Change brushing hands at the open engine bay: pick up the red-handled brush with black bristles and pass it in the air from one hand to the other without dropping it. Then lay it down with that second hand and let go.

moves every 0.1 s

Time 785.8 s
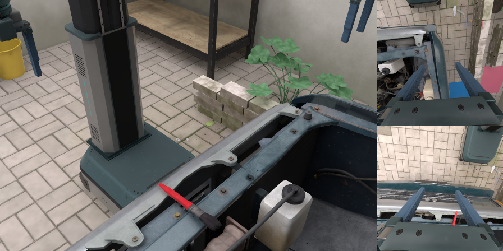C539 R409600407500600500571500570080e411537432 L609600468501600500570499571080e590537485

R500498501 L500498501
R502498500499500499500 L496498501499501500500
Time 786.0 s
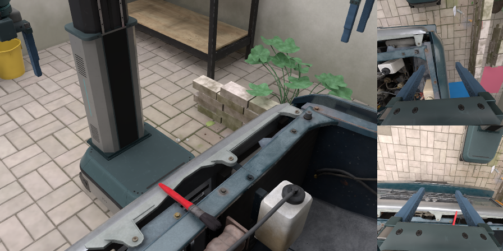C539 R409600406500600500571500570080e411537432 L609600468501600500570499571080e590537485

R507498499498500498496 L490498500498503501496
R515498496496501496500 L479498498495506501500
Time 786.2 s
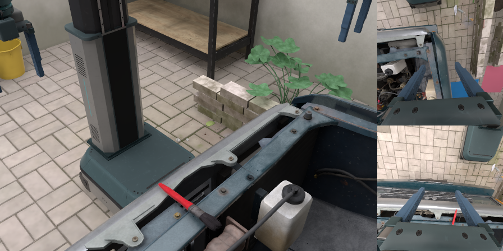C539 R411600406502600498571500570080e412537432 L606600468500600498572502569076e589537486

R523497493493501495493 L467498496492509501497
R530496490491501493500 L457497495490512500500
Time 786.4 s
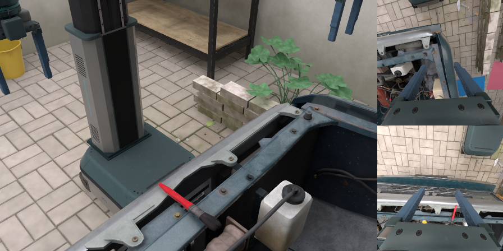C539 R417600404506599492572501570076e414537434 L598600466499600491577506563073e583537488

R534494489490501492489 L453495493489514500496
R536493488489501491500 L450494492488515499500
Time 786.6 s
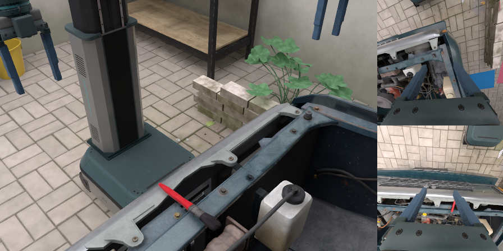C539 R425599401512598484573502569069e417537435 L588599464498599483584510553069e574537492

R537492488489501491497 L450493493487514499497
R536490488489502491500 L450492493487514498500
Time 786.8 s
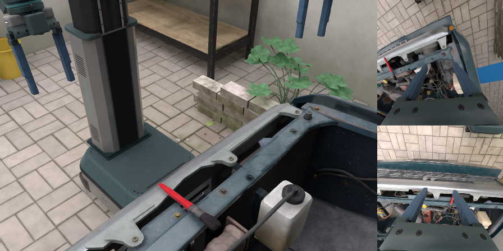C539 R433597398518596477573503568066e420537438 L577598462498597474589514543066e564537496

R536488488489502490496 L450491493487514498496
R537487488489501490500 L449490493487514497500
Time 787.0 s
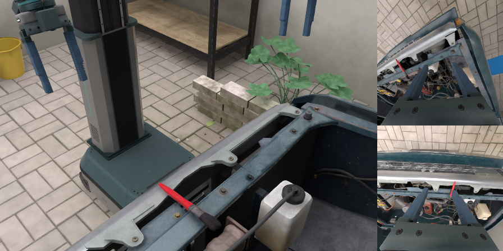C539 R441595395525592469575503567062e424537440 L566596460496594466594515532062e554537500

R537485488489501491496 L450489493487514496496
R536484488489501491500 L450488493487513496500
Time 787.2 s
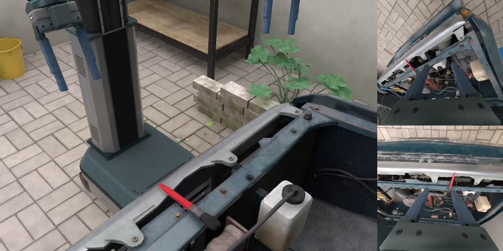C539 R449592392530587461575503566058e427537441 L555594458496590458597514520058e545537504

R536483489489501490497 L450487494487513495497
R536481489489501490500 L450486494487513495500
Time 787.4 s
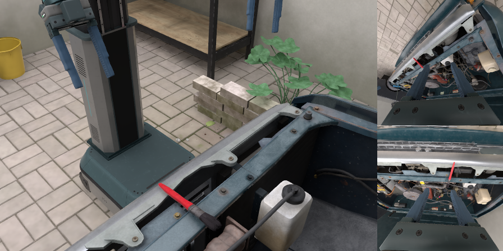C539 R457589390536582455576503565055e431537443 L544591456495586450599511510055e536537508

R536480489490501490496 L450485494487513494496
R536478488490501491500 L450483493487512493500
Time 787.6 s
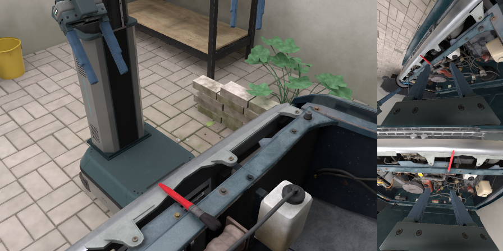C539 R465585387541575449577502564051e434537444 L533588454494581442600507499051e527537511

R536477488489501491497 L450482493487511493497
R535476489489501490500 L451482494487511493500
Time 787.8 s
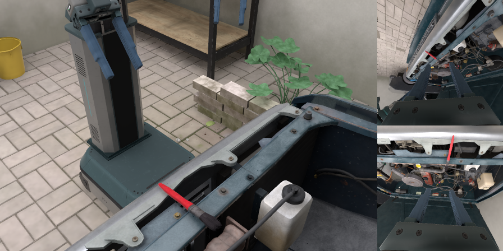C539 R473580384545568443577502563048e439537445 L522585452494576436600500491048e517537514

R536475489489500490497 L450482494487511492497
R534476490490500491500 L453481494487510492500
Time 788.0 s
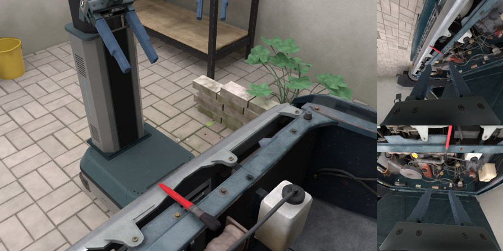C539 R481575382550561438578501563045e443537445 L512581451493570429598493483045e509537517

R531477491491501491500 L456482495488509493500
R525480493492501493500 L465485496490507494500
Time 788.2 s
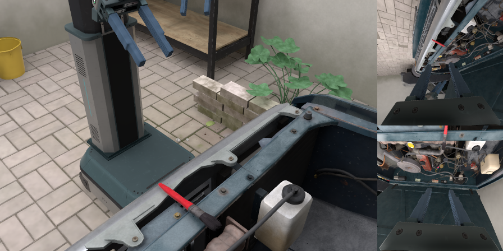C539 R487571379552554434578500562045e446537445 L503578449492565424596486478045e501537520

R516486496495500495500 L477489498493505496500
R508491498497500497500 L488493499496503498500
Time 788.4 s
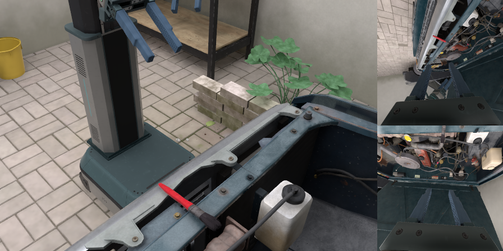C539 R490569378554550432578500562045e449537445 L499576448492562422595482475045e497537521

R503495500498500499503 L496497501498501500503
L499498501
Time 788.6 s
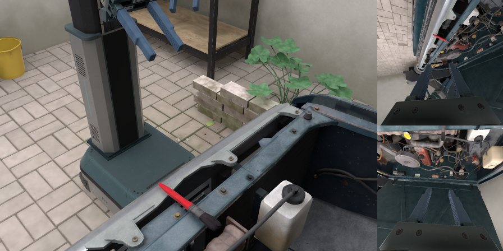C539 R490568378554549432578500562045e449537445 L498576448491561422595482475045e497537521

hold
hold
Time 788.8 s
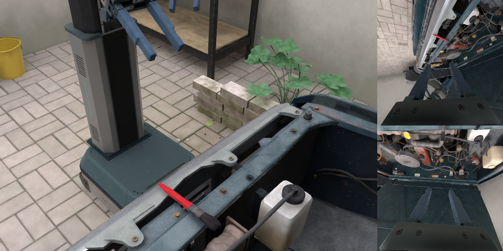C539 R490568378554549432578500562048e449537445 L498576448491561421595482475048e497537522

R499498501500500500503 L500499502500500500496
R499498501500500500496
hold
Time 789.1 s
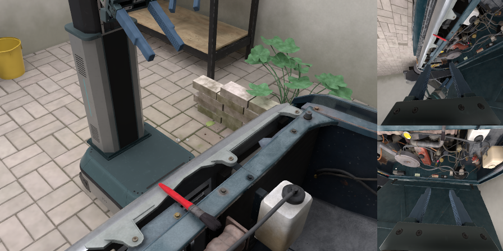C539 R490568378554549432578500562048e449537445 L498576448491561421595482475048e497537522

R500499502 L500499501500500500506
R500499502500500500506
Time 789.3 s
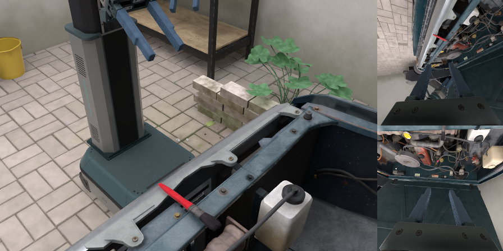C539 R490568378554549432578500562044e449537445 L498576448491561422595482475044e497537522

hold
R500498501
hold
L500498502
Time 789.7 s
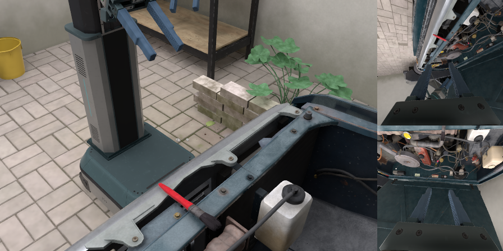C539 R490568378554549432578500562044e449537445 L498576448491561422595482475044e497537522

hold
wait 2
R500500501 L499499502
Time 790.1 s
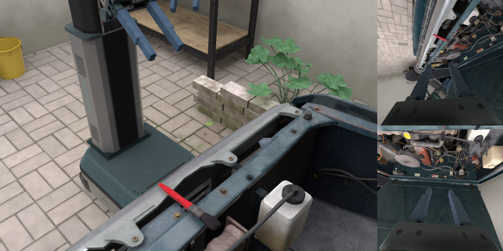C539 R490568378554549432578500562044e449537445 L498576449491561421595482475044e497537522

R500503501e500504499 L499502502e499504500
R500507502e500508500 L500507501e500508500
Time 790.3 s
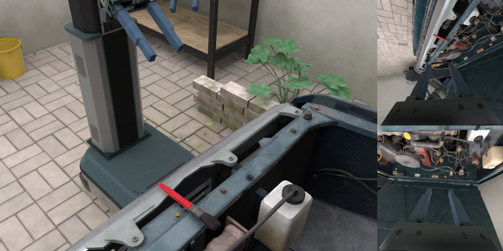C539 R490569378554549432578500562044e449538445 L498576449491561421595482475044e497538522

R500511502e499513500 L500511501e500513500
R500515501e500516500 L500515501e500516500
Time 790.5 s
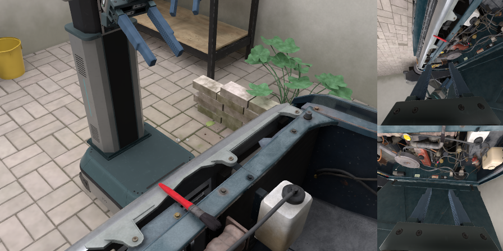C539 R490571378554549432578500562044e449540445 L498579449491561421595482475044e497540522

R500518501e500519499 L500519501e500519500
R500522501e500521499 L500522501e500521499
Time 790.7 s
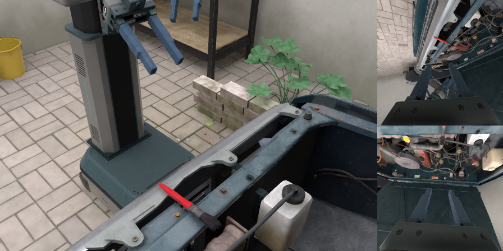C539 R490575378554549432578500562044e449544445 L498583449491561422595482475044e497544522

R500526501e501522498 L500525501e500522498
R500527501e501522498 L500527501e499522497
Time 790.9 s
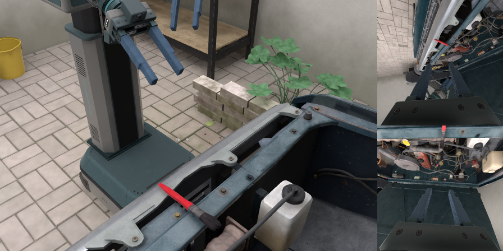C539 R490581378554550432578500562044e449549445 L498588449491562422595482475044e497549521

R500526502e500522499 L500526501e500522498
R500523502e500522500 L499524502e500522500
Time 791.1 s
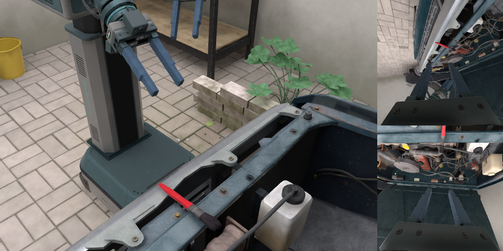C539 R490587378554551432578500562044e449555445 L498594448491563423595482475044e497555521

R500523501e500522499 L500524502e500522500
R499523501e500522499 L500523501e500522500
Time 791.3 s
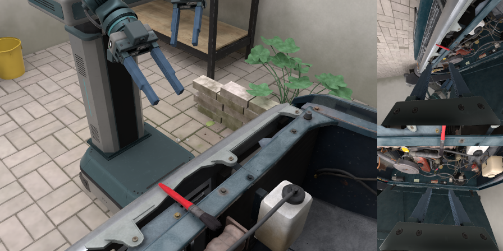C539 R490591378554550432578500562044e449560445 L498599449491563423595482475044e497560521

R499523501e500522499 L500523501e500522500
R500523501e500522499 L500523501e500522500
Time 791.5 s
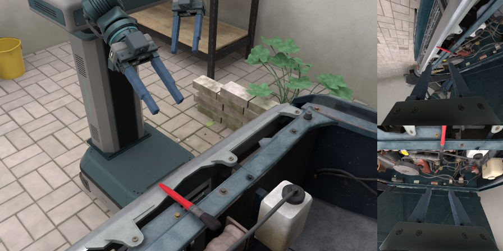C539 R490596378554550432578500562044e449565445 L498604449491563422595482475044e497565521

R500523501e500522499 L500524501e500522500
R500524502e500522499 L500524501e500522500
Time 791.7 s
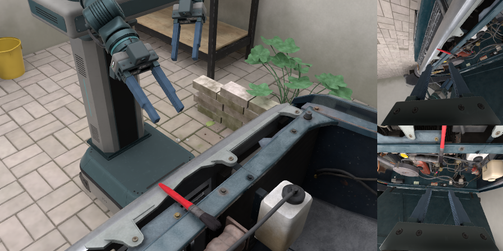C539 R490601378554550432578500562044e449569445 L498609449491563423595482475044e497569521

R500524502e500522499 L500524502e500522500
R500523501e500522499 L500523502e500522500
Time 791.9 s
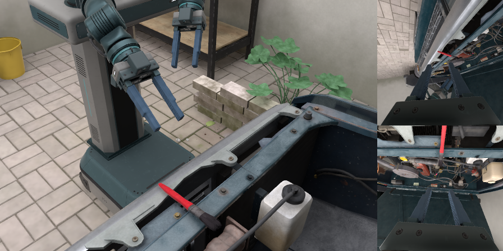C539 R490607378554551432578500562044e449575445 L498614449491563423595482475044e497575521

R500523501e500522499 L500524501e500522499
R500524501e500522499 L499524501e500522499
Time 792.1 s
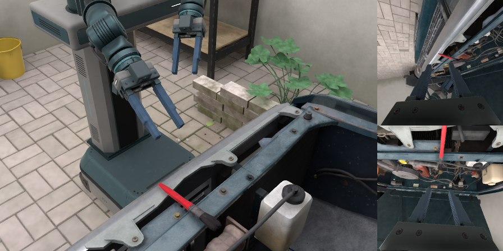C539 R490611378554551432578500562044e449580445 L498619449491563423595482475044e497580521

R500523501e500522499 L499523501e499522500
R500523501e500522499 L500523501e500522500
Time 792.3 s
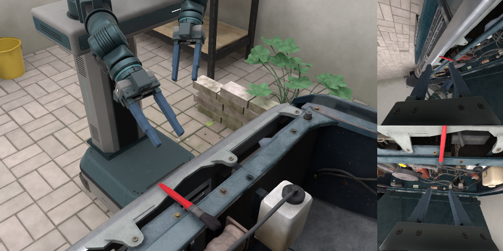C539 R490616378554551432578500562044e449585445 L498624449491563423595482475044e497585521

R500524501e500522499 L500524501e500522499
R500525501e500522499 L500525501e500522499
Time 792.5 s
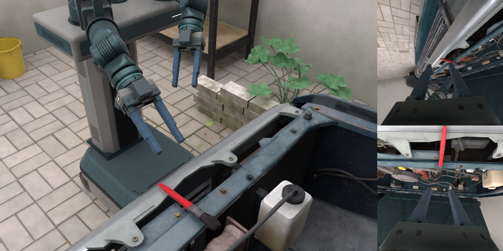C539 R490622378554551432578500562044e449590445 L498629449491563423595482475044e497590521

R500523501e500522500 L500523501e500522500
R500523501e500522500 L500524501e500522500
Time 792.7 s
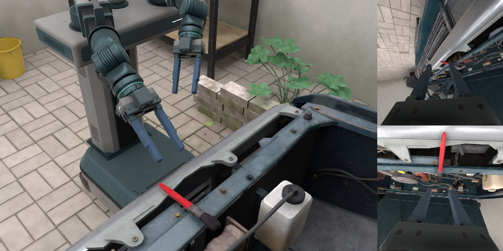C539 R490627378554551432578500562044e449595445 L498634449491563423595482475044e497595521

R499522502e499522500 L500523501e500522500
R499524502e499522500 L500524501e500522500
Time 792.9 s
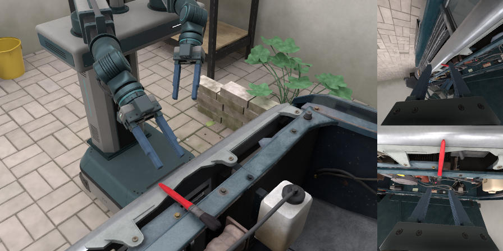C539 R490631378554550432578500562044e449599445 L498639449491563423595482475044e497599521

R500524501e500522499 L500524501e500522500
R500523500e500522499 L500523501e500522500
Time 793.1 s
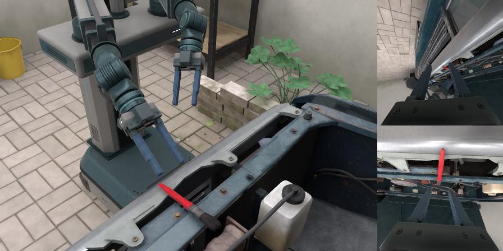C539 R490637378554551432578500562044e449605445 L498644449491563423595482475044e497605521

R500520501e499522500 L500520501e500522502
R500516501e498521501 L500517501e500521503
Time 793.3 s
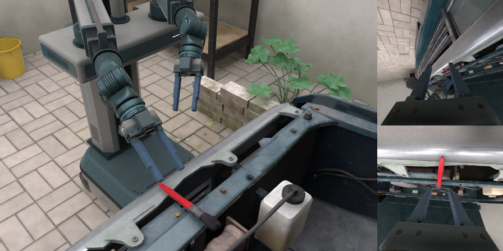C539 R490641378554550432578500562044e449610445 L498649449491562422595482475044e497610521

R500512501e499515501 L500512501e500515502
R500507501e499509500 L500507501e500509501
